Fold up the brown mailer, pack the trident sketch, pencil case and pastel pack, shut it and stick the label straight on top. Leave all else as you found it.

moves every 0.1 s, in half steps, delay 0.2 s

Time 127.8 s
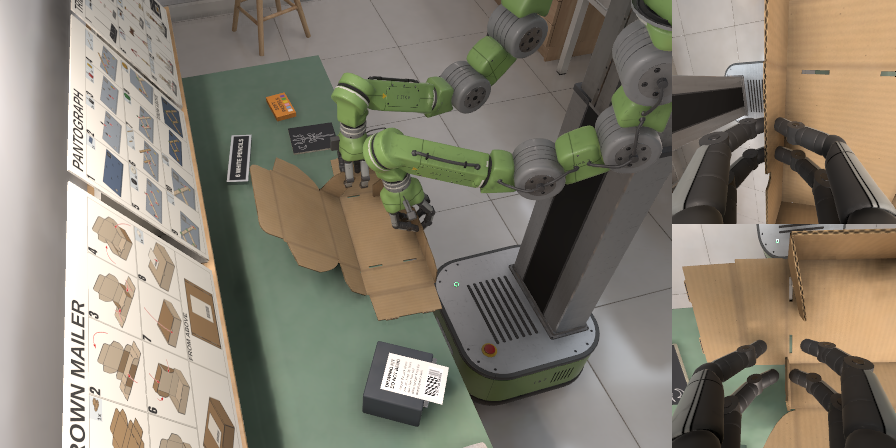C550 R507768514500600500522500403037t518474647i518526647m482510642r482489643e574725546 L541772480529596505407529479000t518495641i518483643m482483643r482496641e600719470

Rm500490496r500510497
Rm500490495r500510496
hold
Lt500488492i500530483m500530483r500470474
hold
R504500498
R514506493500496500500 L502500501500498500500
R526514488500494500500 L502500504500494500500
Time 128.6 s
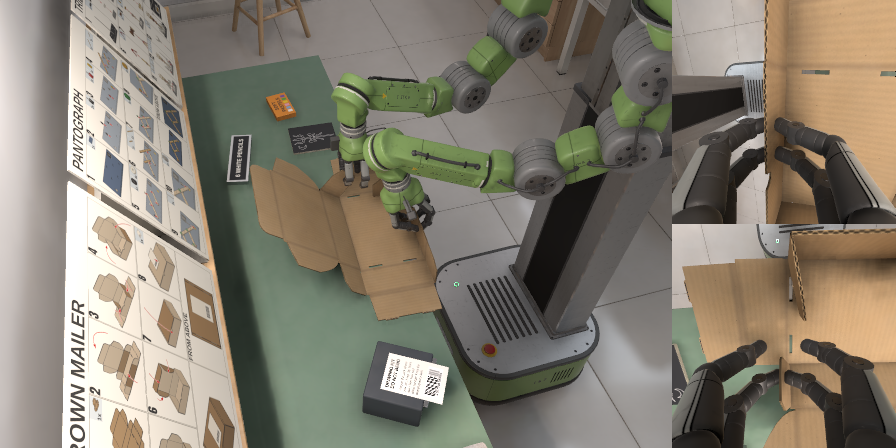C550 R507768514500600500522500403037t518474647i518526647m482506641r482492643e574725546 L541772480529596505407529479000t518496641i518483643m482483643r482496641e600719470

R533522486500492500500 L502500507501492498500
R530528489500492500500 L501500508503492500500e497496500
R526530494
R521530497 L500500503500496500500
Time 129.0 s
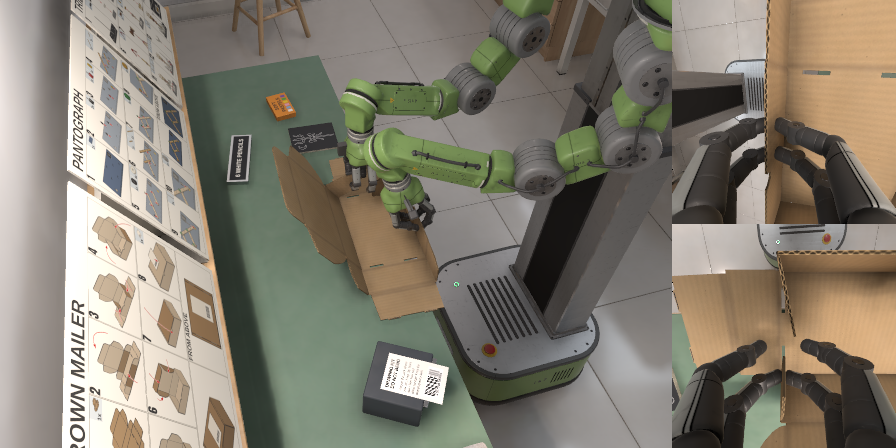C550 R512771511500600501527501404037t518474647i518526647m482506641r482492643e578727547 L541772481529596506408529475000t518496641i518483643m482483643r482496641e600719470

R516528500
R512524502498498499500
R507516501
R504508501
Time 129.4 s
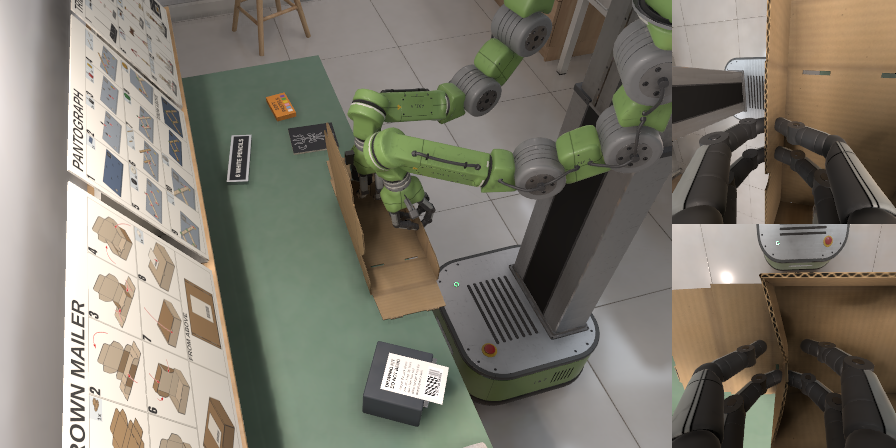C550 R515776511500600500528500404037t518474647i518526647m482506641r482491643e581729548 L541772481528596506408529473000t518496641i518483643m482483643r482496641e600719470

hold
hold
Rt500511501i500495502
Rt500516498i500488497
Rt500517496i500488496
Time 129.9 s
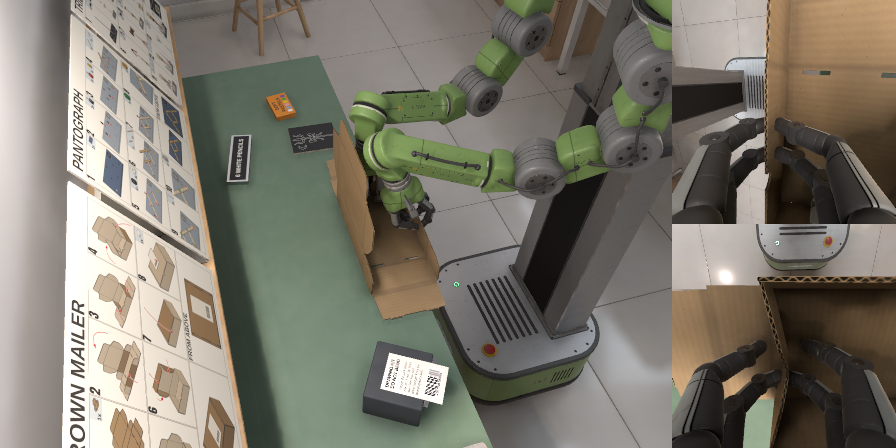C550 R516777511500600500528500404036t518474647i518526647m482506641r482491643e581730548 L541772481528596506408529473000t518496641i518483643m482483643r482496641e600719470

Rt500518494i500488496
Rt500514495i500488495
Rt500512495i500489495
Rt500514494i500489495
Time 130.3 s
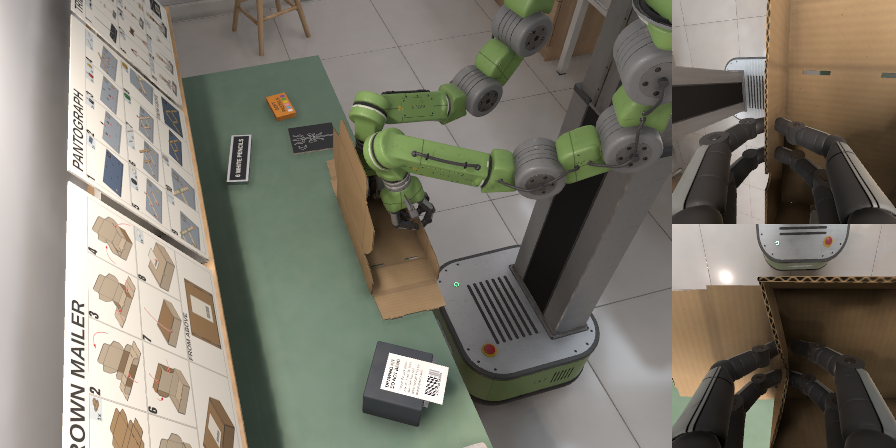C550 R516777511500600500528500404000t518497643i518513643m482506641r482491643e581730548 L541772481528596506408529473000t518496641i518483643m482483643r482496641e600719470

hold
hold
hold
Ri500487495
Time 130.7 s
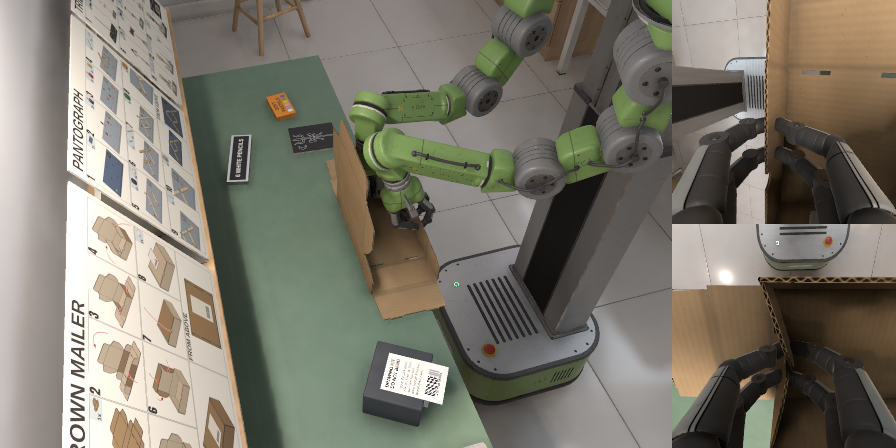C550 R516777511499600500529500404000t518500643i518514644m482506641r482491643e581730548 L541772481528596506408529473000t518496641i518483643m482483643r482496641e600719470

R502508501
R502514501
R503520500
R503522500i500489495
R502524501
R502526501
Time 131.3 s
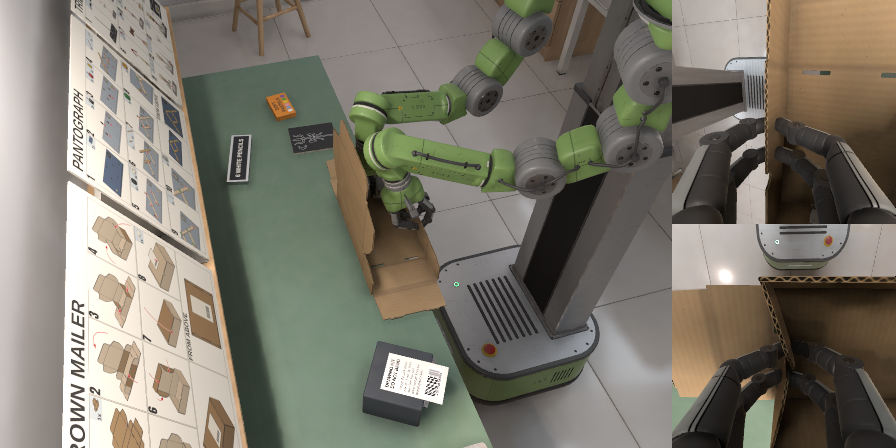C550 R515777511499600499529500404000t518500643i518514643m482506640r482492643e581730548 L541772481528596506408529473000t518496641i518483643m482483643r482496641e600719470

hold
R504526501
hold
hold
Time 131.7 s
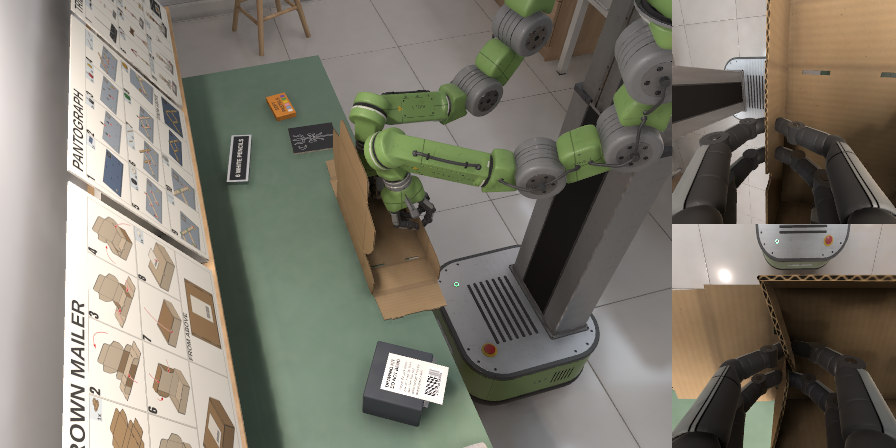C550 R515778511499600499529500404000t518500643i518514642m482506640r482492642e581730548 L541772481528596506408529473000t518496641i518483643m482483643r482496641e600719470

hold
Lt500494496i500516493m500517493r500483488
R504524501 Lt500501500i500501500m500501500r500499500
R504526501 Li500499500m500499500r500501500
Lt500501500i500499500m500499500r500501500
Lt500501500i500499500m500499500r500501499
Lt500502500i500498500m500498500r500502500
R503526503 Lt500518503i500489501m500489501r500517502
Lt500531504i500482502m500482502r500530504
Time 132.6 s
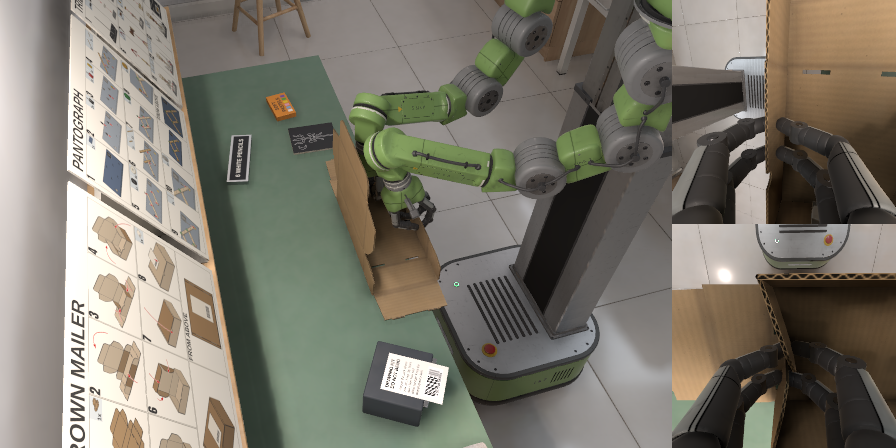C550 R515778510499600499529499404000t518501643i518514642m482506639r482492642e581730548 L542772481529596507408529473005t518500641i518480643m482479644r482500642e600719470

Lt500530504i500478503m500478503r500530504
R506526502 Li500485502m500485502r500521503
Lt500507501i500493501m500493501
R506526502 Li500499500m500499500
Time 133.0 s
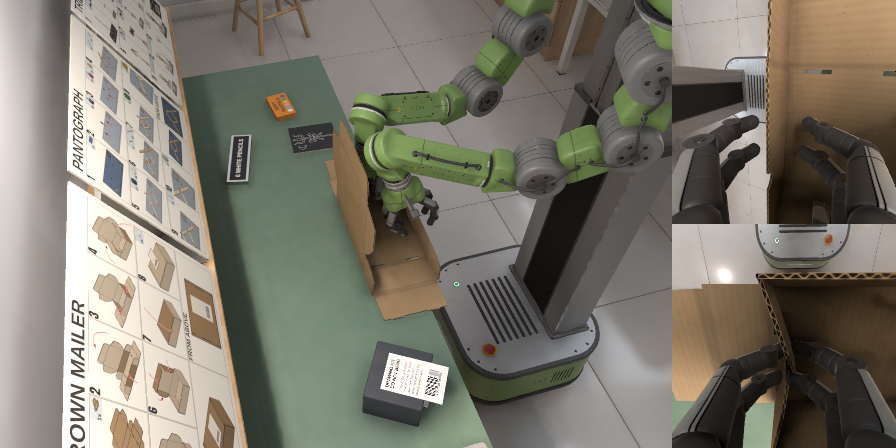C550 R515779510499600499529499404000t518501642i518514642m482506639r482492642e581730548 L542772481528596507408529473059t518533646i518458647m482458647r482531646e600719470

Li500502500m500503500r500502500
R505526504 Lt500501500i500504500m500504500
L503484500499498504500i500505500m500505500
Re506506502 L508456499497494516500i500505500m500505500e538482498
Re506508502 L514436496493490523500i500505500m500505500e555474497
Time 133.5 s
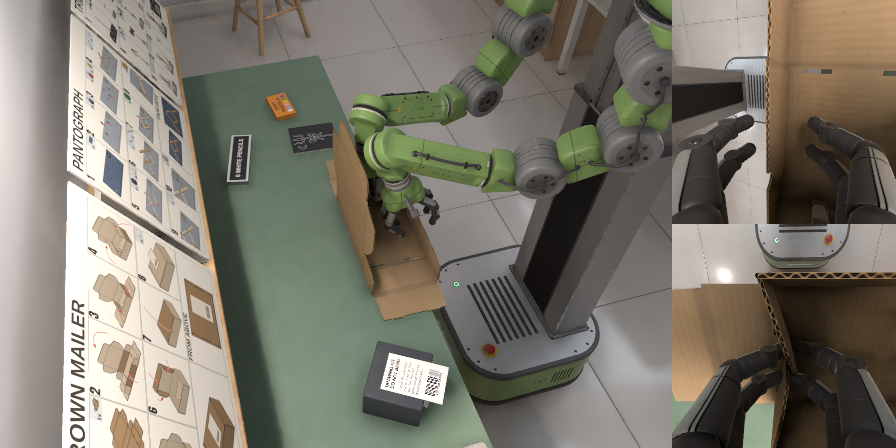C550 R515779510499600499529499404000t518501642i518514642m482506639r482492642e581730548 L542772481528596507408529473058t518534646i518460647m482460647r482534647e600718470

Re506508502 L515430492491488526500e558472497
Re506508502 L512440474490478521500i500502500e551474493
R506526502e506508502 L507456446490464515500e539476488
Re506508502 L501472422489452509500e526478485
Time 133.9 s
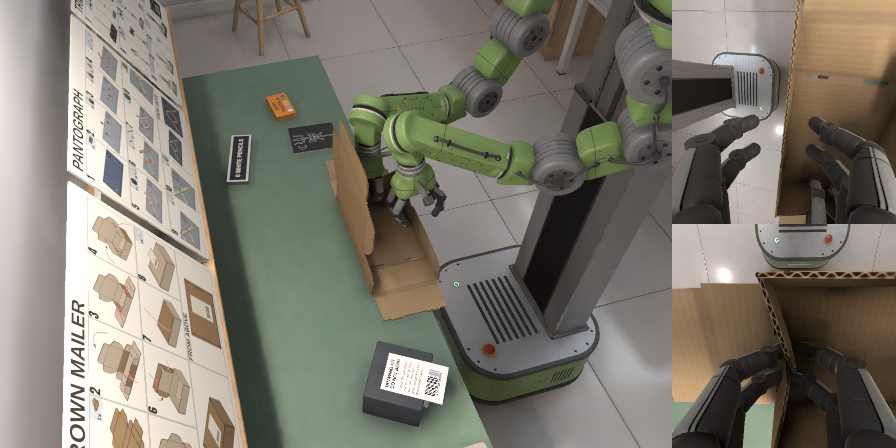C550 R515779510499600499529499404000t518501642i518515642m482506639r482492642e581731548 L544758479510599503408510462053t518534646i518465647m482465647r482534647e612713469

R506528505e506508502 L499482412489448507500e517478486
L499486409490446505500e509484487
L499486409490446505500
L496488410489446504500
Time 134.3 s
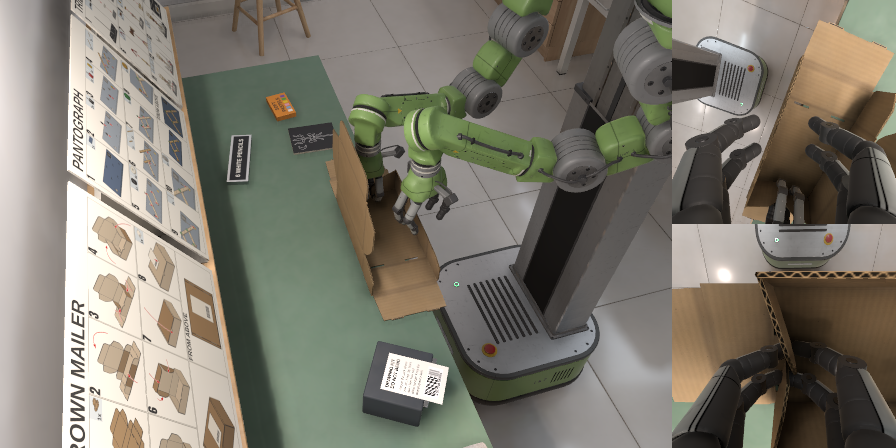C550 R515779510499600499529499404000t518501642i518515642m482506639r482492642e581731548 L545753462503600499427502432053t518534646i518465647m482465647r482534647e616709466

L494492411489444504500
Rm500493498 L491494418489448504500
L489498430489456504500
Ri500492498 L487500439489460504500
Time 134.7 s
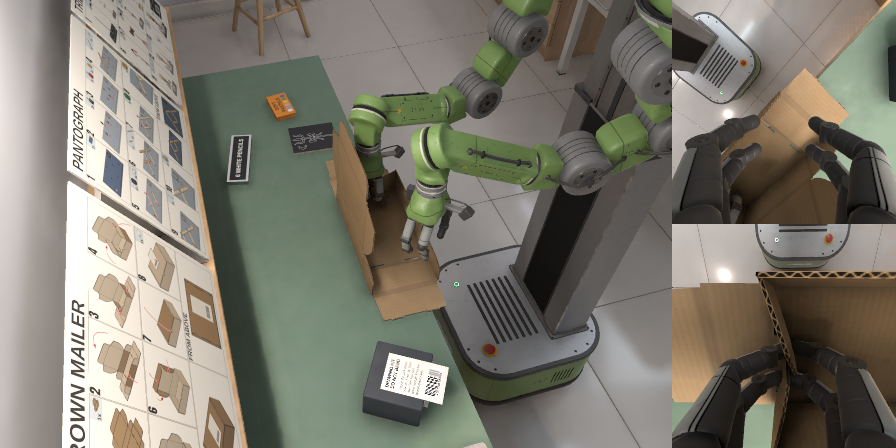C550 R515779510499600499529499404000t518501642i518515642m482506639r482492642e581731548 L544751446502600494454496411053t518534646i518465647m482465647r482534647e615710463

Rm500492497 L484504442489462504500
L481504442489462504500
L483506443487462502500
L483506443487462502500
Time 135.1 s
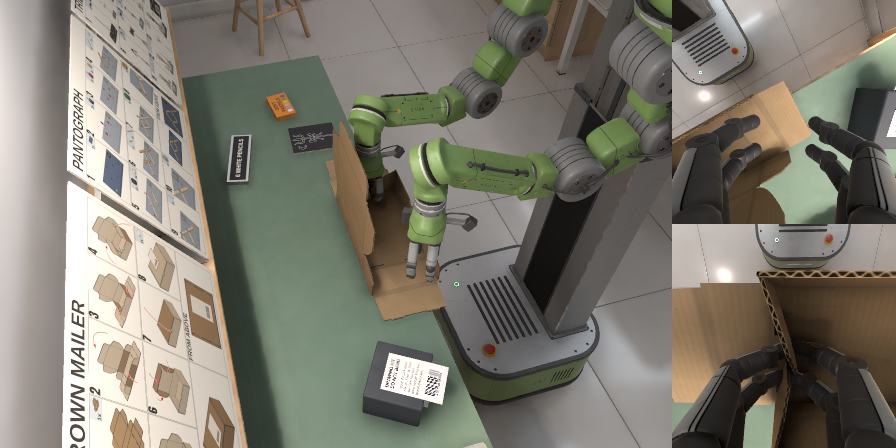C550 R515779510499600499529499404000t518502642i518516642m482507640r482492642e581731548 L541751431502599487485487402053t518534646i518465647m482465647r482534647e610712460

L483508443489462504500
L481508442489462504500
L481506445489462504500
L485504456490470502500
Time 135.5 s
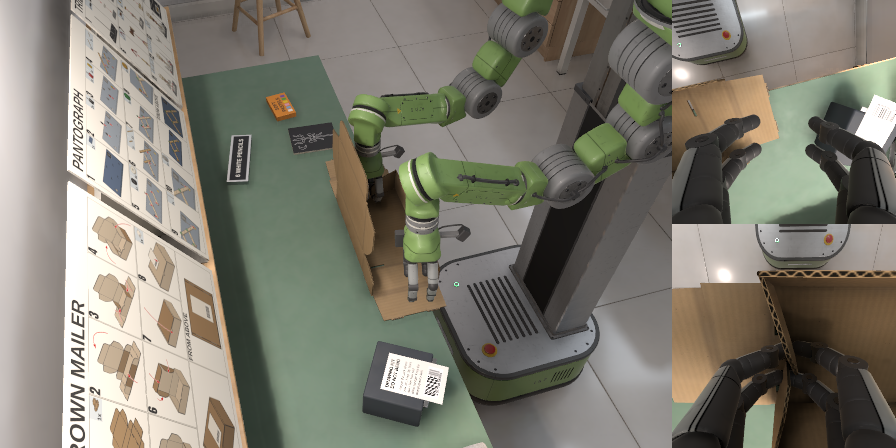C550 R515779510499600499529499404000t518502642i518516642m482507640r482492642e581731548 L538753419505598480512480403053t518534646i518465647m482465647r482534647e604713457

L493502478
L498500493497496503500
L500500500499500502500
L499500502
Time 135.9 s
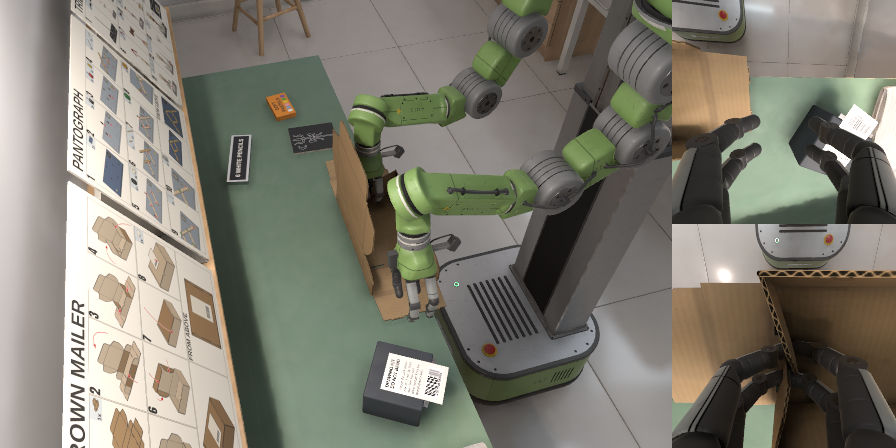C550 R515779510499600499529499404000t518502642i518516642m482507640r482492642e581731548 L536753413507597477526476406053t518534646i518465647m482465647r482534647e601713454

Lt500481501i500481500m500481500r500489501
Lt500477497i500483500m500483500r500482496
Lt500469489i500481499m500481499r500482496
Lt500471485i500481497m500481497r500483494
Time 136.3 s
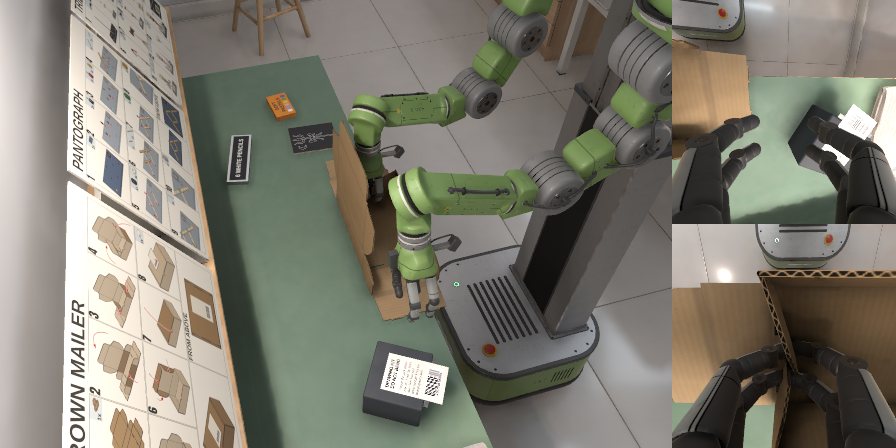C550 R515779510499600499529499404000t518502642i518516642m482507640r482492642e581731548 L536753413506597477526476406050t518519646i518453647m482453647r482525647e601713455

Lt500475486i500481496m500481496r500483493
Lt500481488i500481495m500481495r500484492
Li500483494m500483494r500485491
Li500487495m500487495r500486490
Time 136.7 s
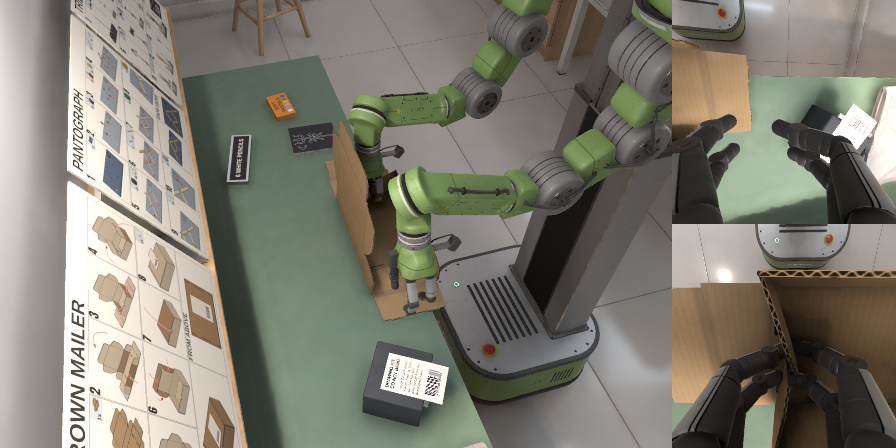C550 R515779510499600499529499404000t518502642i518516642m482507640r482492642e581731548 L536753413506597477526476406039t518488631i518433644m482433644r482506639e601713455

Li500490497m500490497r500486490
Li500493498m500493498r500489490
Li500494498m500494498r500493491
Li500494497m500493497r500496493
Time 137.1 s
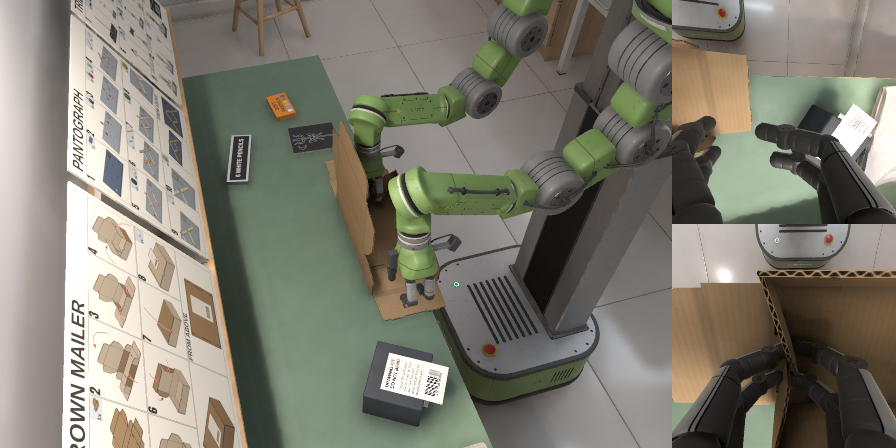C550 R515779510499600499529499404000t518502642i518516642m482507640r482492642e581731548 L536753413506597477526476406048t518480625i518416639m482416639r482489627e601713455

Lt500500499i500494497m500494497
L475504495497500500500t500499497i500495498m500494497
L434512485493500499500t500499496i500496499m500495498
R506526502 L404518483490500497500t500499496i500496499m500495498
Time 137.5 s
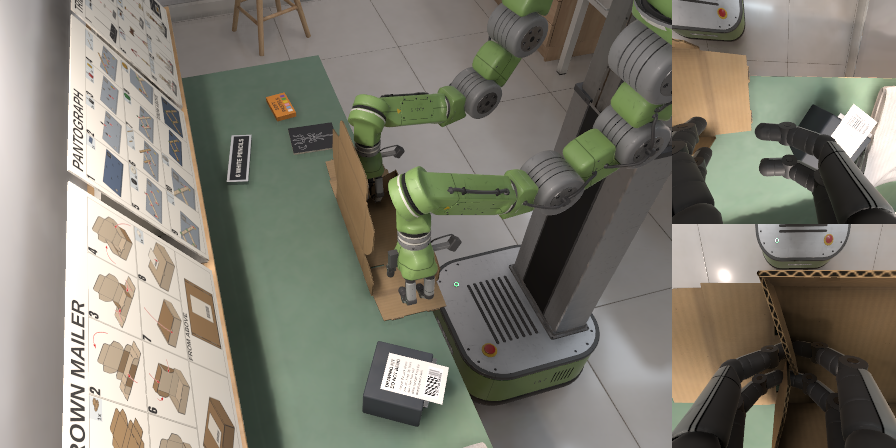C550 R515779510499600499529499404000t518502642i518516642m482507640r482492642e581731548 L536753413506597477526476406055t518480624i518409636m482409636r482483619e599713454

R506528502 L398522487491500498500t500500496i500495497m500495497
L417534495494500500500t500500496i500494496m500494496
L448552506t500500496i500493495m500494495
L484558515
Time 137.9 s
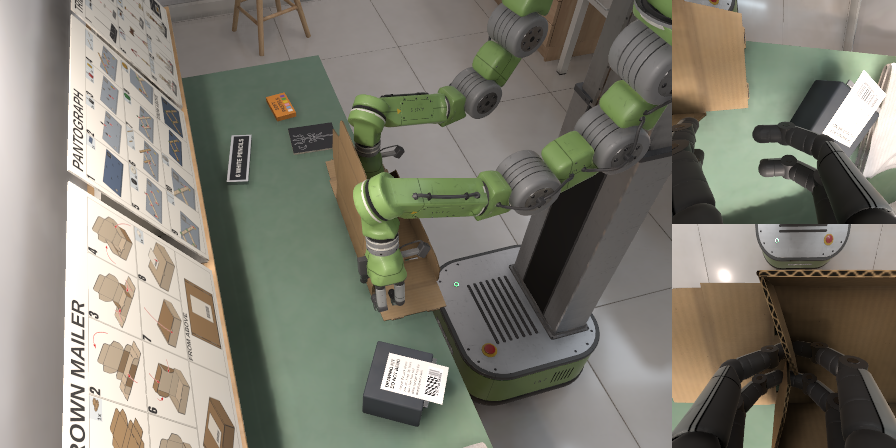C550 R515779510499600499529499404000t518502641i518516642m482507640r482493642e581731548 L518757410509595471526470408060t518479619i518403633m482402633r482483619e583709451

R507526504 L519550521503502503500t500500498i500497497
L542536528505502504500i500499499
L555526531507500504500
L554518538509500502500m500499500
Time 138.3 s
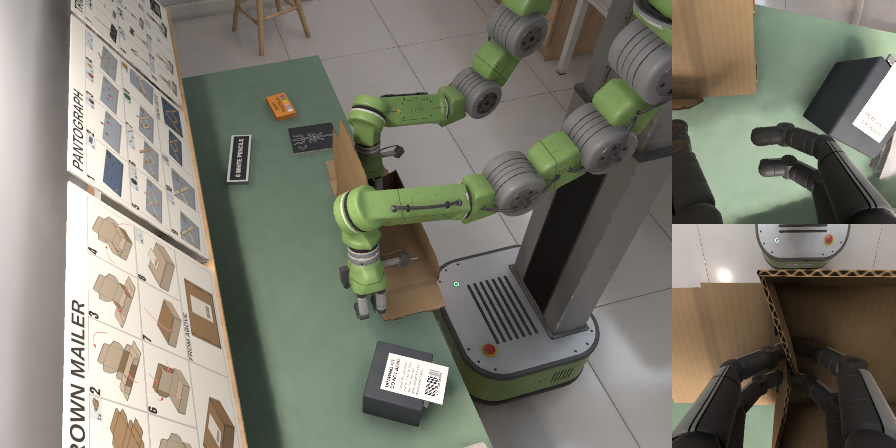C550 R515779510499600499529499404000t518502641i518516642m482507640r482493642e581731548 L516767413508596472525471408066t518479615i518397629m482397628r482483619e586714453

L546518547510500501500i500499499
L536518557509502502500i500499499
L529516562506502505500i500498498
L521512565502502507500i500498499
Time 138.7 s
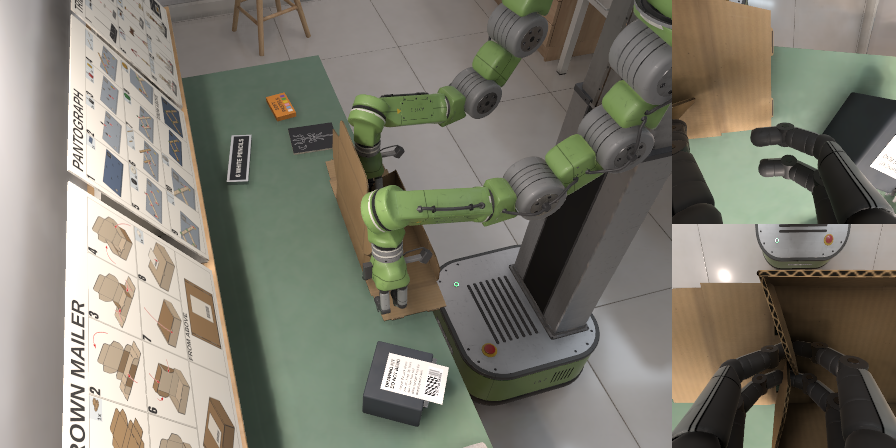C550 R515779510499600499529499404000t518502641i518516642m482507640r482493642e581731548 L527771422506597477526477406066t518479615i518397629m482396628r482483619e598720457

L512508569499502510500i500498499
L500504568498502512500m500495495
L484502562498504512500i500498498m500494494
L468500544498504509500i500500499m500494494
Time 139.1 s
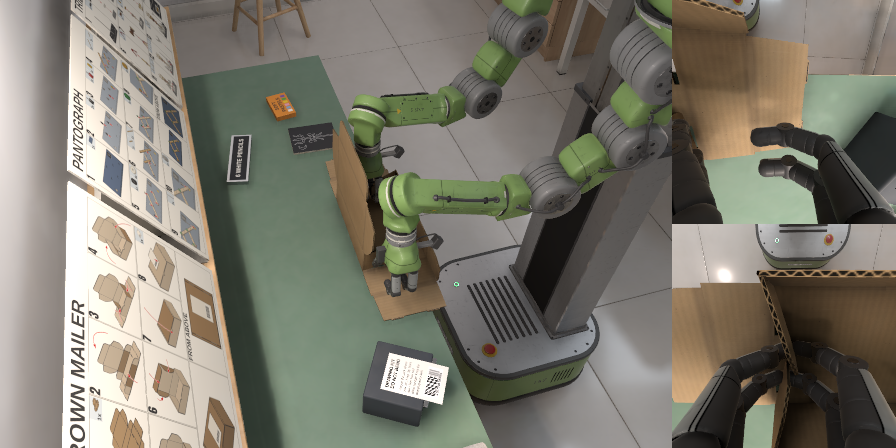C550 R515779510499600499529500404000t518502641i518516642m482507640r482492642e581731548 L531773435499598478527479406067t518479615i518396628m482402633r482483619e606724463

L459500523499502507500i500499499m500494494
R506528502 L480500504502500501500i500498498m500494494
L526502488503498490500m500494494
L560500470506498481500m500494494
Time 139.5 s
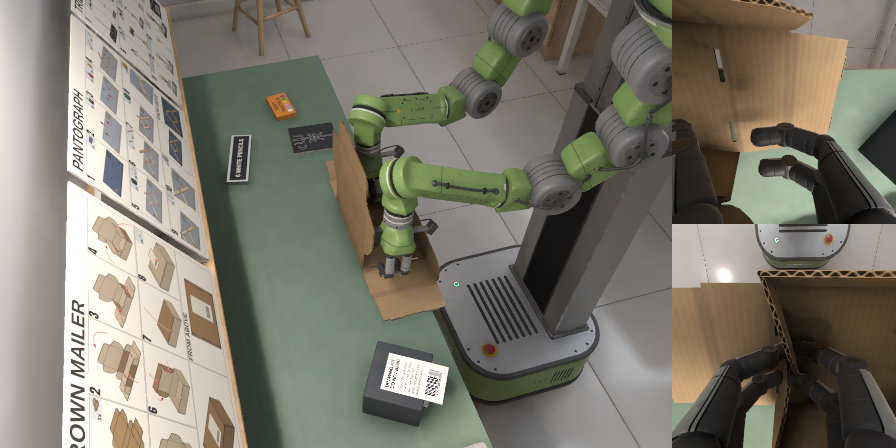C550 R515779510499600499529499404000t518502641i518516642m482507640r482493642e581731548 L524773442493597476526479406065t518479615i518398630m482398630r482483619e604724464

L572498453505502478500
L561494434503508479500m500497497
L550490417500514482500m500501500
L540488408497520485500m500503503
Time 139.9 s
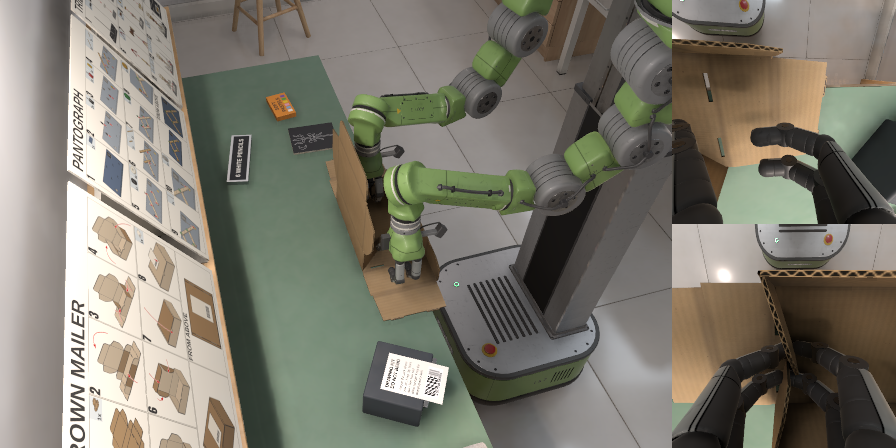C550 R515779510499600499529499404000t518502641i518516642m482507640r482493642e581731548 L536772436504598480523479405066t518479615i518398629m482393625r482483619e608723462

R507528504 L538488406497522485500m500503503
L535492422499526483500
L531500448503530481500
L529508478508534481500
